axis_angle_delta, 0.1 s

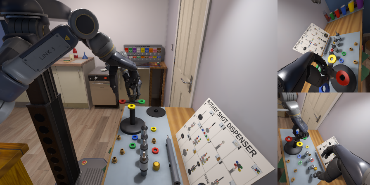R 414 -270 371, 0 0 -100, 81 58 0, 51, tips 15 14 124, 24 79 125, 7 80 125, -10 40 66, -21 39 59. L 423 -33 215, 0 0 -100, -71 70 0, 23, tips 15 -27 124, 24 -65 125, 6 -64 125, -10 -42 56, -22 -42 51. Base. Camera 485 -734 565, -3 91 -42, 100 4 0

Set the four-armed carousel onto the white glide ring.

right gripper: 5.0; thumb: 0.0 0.0 0.0; index: 0.0 0.0 0.0; middle: 0.0 0.0 0.0; ring: 0.0 0.0 -0.1; little: 0.0 0.0 -0.1
left position: 0.0 0.0 -1.5; rotation: -0.35 -0.42 -0.84 0.2; gripper: 0.8; thumb: 0.2 -1.9 -0.6; index: -0.1 1.0 -0.3; middle: 0.0 0.9 -0.4; ring: 0.0 0.0 0.0; little: 0.0 0.0 0.0
base: 0.0 0.0 0.0
